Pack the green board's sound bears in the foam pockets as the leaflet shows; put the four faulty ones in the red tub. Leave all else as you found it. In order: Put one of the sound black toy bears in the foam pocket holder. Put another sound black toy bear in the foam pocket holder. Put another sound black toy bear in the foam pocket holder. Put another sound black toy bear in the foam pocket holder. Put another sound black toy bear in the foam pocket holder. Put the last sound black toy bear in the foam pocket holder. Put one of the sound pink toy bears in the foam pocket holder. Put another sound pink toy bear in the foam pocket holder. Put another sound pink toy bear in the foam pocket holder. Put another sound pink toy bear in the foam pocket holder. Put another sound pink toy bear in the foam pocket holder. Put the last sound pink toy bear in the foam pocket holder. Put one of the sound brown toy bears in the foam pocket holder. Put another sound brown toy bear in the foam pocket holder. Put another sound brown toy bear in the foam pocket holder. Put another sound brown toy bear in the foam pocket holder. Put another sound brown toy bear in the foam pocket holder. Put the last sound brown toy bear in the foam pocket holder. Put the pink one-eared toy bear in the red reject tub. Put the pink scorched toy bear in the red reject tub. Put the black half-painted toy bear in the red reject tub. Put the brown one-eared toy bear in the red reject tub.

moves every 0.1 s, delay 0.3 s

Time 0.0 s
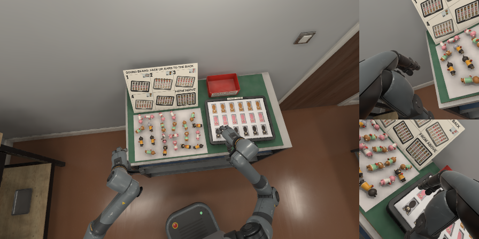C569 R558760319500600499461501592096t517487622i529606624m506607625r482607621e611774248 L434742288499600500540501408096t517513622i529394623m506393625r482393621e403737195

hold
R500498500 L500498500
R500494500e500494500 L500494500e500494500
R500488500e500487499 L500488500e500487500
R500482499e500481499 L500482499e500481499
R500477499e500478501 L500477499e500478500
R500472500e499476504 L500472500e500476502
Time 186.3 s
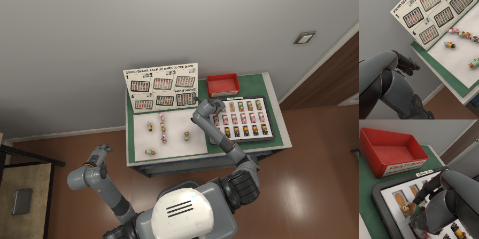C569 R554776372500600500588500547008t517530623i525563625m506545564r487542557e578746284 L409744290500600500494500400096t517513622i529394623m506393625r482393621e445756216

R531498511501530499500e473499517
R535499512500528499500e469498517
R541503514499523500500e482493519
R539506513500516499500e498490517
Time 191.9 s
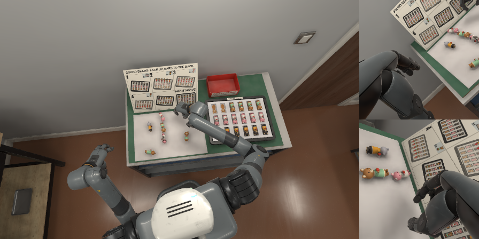C569 R498781364501600500414500552017t517523624i526569625m506544575r487540567e587734295 L409744290500600500494500400096t517513622i529394623m506393625r482393621e445756216

R462501493500475501500
R458502491500478500500
R464501492500486500500
R474501495500494500500
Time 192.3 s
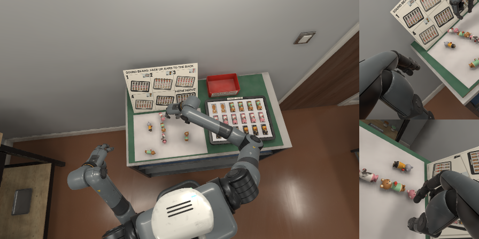C569 R484782362500600500401500513017t517523624i526569625m506544575r487540567e578730306 L409744290500600500494500400096t517513622i529394623m506393625r482393621e445756216

R487500497
hold
hold
hold
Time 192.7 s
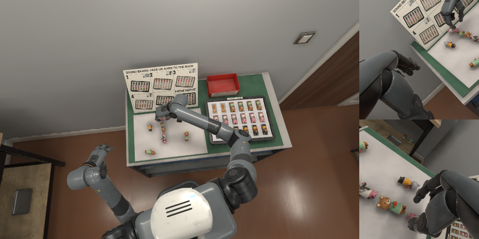C569 R472782359501600500400501500017t517523624i526569625m506544575r487540567e569730311 L409744290500600500494500400096t517513622i529394623m506393625r482393621e445756216

R498504493
R496509485
R496512482
R498514485500501500500
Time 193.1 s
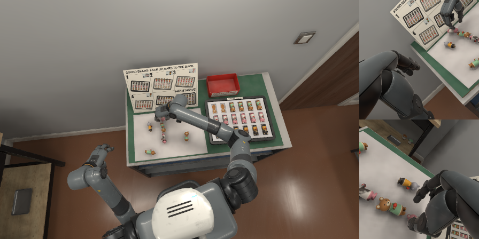C569 R472783358500600500400500500017t517523624i526569625m506544575r487540567e569731310 L409744290500600500494500400096t517513622i529394623m506393625r482393621e445756216

R499517492
R500519497t500504500i500498500
R500516500t500506500i500496500
R500511500t500506500
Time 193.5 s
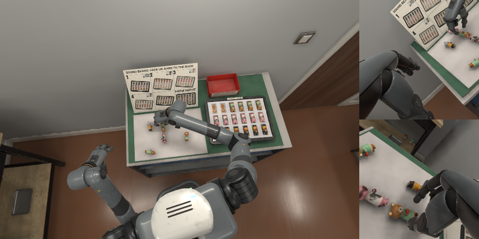C569 R471789352500600500400500501017t517523624i526569625m506544575r487540567e569734307 L409744290500600500494500400096t517513622i529394623m506393625r482393621e445756216

R500505500t500505500i500496500
Rt500504500i500496500
Rt500504500i500496500
Rt500502500i500499500
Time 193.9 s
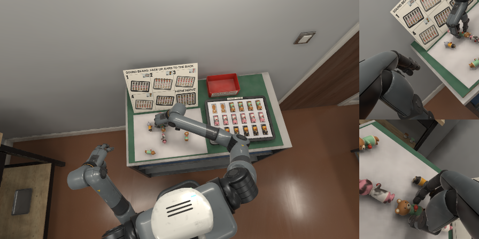C569 R471794352500600500400500501009t517529624i525565625m506544575r487540567e568735306 L409744290500600500494500400096t517513622i529394623m506393625r482393621e445756216

Rt501505498i500495498m500500498r500500499
Rt501509497i499492497m500500497r500500497
R500498500t501510497i499491497m500500497
R500490500i499491497m500500497r500500497
R502479500m500500497r500500497
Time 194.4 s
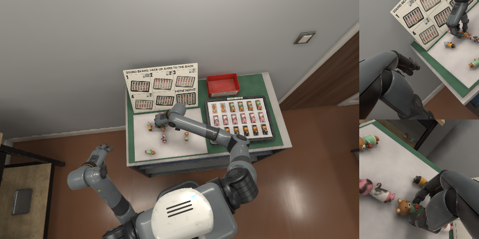C569 R471794352500600500400500501006t517531623i525563624m506544573r487540565e568735306 L409744290500600500494500400096t517513622i529394623m506393625r482393621e445756216

R509466503m500500497r500500497
R520459506m500500497r500500497
R538469512500502500500
R553485516499503500500m500500497r500501497
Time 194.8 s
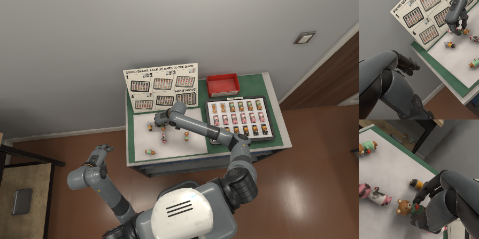C569 R472786353500600500400500501005t516532623i525563624m506544570r487541561e571733307 L409744290500600500494500400096t517513622i529394623m506393625r482393621e445756216

R561495519499503500500
R561498519499504500500m500500497r500501498
R561499519500504500500
R561499519500504499500
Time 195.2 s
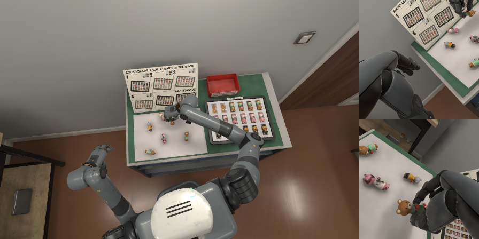C569 R492777359500600500400500505006t516532623i525563624m506544566r487541558e586727305 L409744290500600500494500400096t517513622i529394623m506393625r482393621e445756216

R560499519500504499500t503510498m500501499r500501499
R560499519499504500500
R561499519499504500500
R561498519500504499500
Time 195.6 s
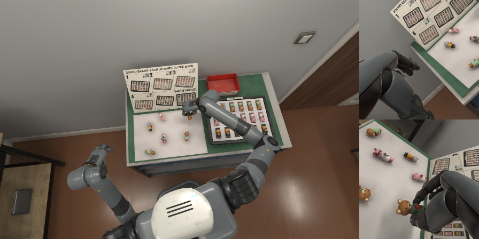C569 R518776367500600500401500511006t516532623i525563624m506545564r487542557e599720299 L409744290500600500494500400096t517513622i529394623m506393625r482393621e445756216

R561499519500504499500
R559499519500504499500
R554501518500503499500
R547504515
